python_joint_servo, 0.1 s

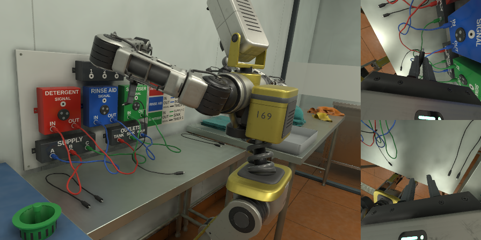R joints 146 96 -119 129 114 -95 17, 298 -307 278, 13 34 -93, 41 -87 -26, 30. L joints 111 34 -93 101 -79 100 -58, 437 143 292, 10 13 -99, 83 -56 1, 11. Torso joints 378. Base. Camera -264 831 460, 54 -81 -24, -82 -57 8
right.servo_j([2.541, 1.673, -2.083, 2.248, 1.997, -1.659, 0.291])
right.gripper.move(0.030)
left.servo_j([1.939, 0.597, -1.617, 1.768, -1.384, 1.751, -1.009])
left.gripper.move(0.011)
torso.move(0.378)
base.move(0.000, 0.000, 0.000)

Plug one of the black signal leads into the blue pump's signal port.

right.servo_j([2.541, 1.672, -2.083, 2.248, 1.998, -1.659, 0.292])
left.servo_j([1.940, 0.598, -1.650, 1.819, -1.577, 1.680, -1.382])
left.gripper.move(0.000)
